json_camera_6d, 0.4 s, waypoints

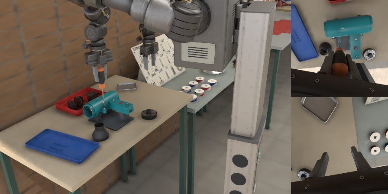R 24 -172 1802, 4 90 44, 60 -37 71, 56. L -197 -85 1453, 4 90 44, 84 -26 48, 29. Base. Camera 791, -4 -90 -44
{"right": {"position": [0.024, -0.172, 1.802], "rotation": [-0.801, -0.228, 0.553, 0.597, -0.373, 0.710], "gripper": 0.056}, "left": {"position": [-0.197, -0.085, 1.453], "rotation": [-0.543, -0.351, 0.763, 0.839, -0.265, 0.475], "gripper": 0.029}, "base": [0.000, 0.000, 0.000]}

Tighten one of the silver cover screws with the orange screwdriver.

{"right": {"position": [0.024, -0.172, 1.803], "rotation": [-0.801, -0.226, 0.555, 0.598, -0.368, 0.712], "gripper": 0.056}, "left": {"position": [-0.197, -0.083, 1.454], "rotation": [0.404, -0.418, 0.813, 0.914, 0.142, -0.381], "gripper": 0.000}, "base": [0.000, 0.000, -0.001]}
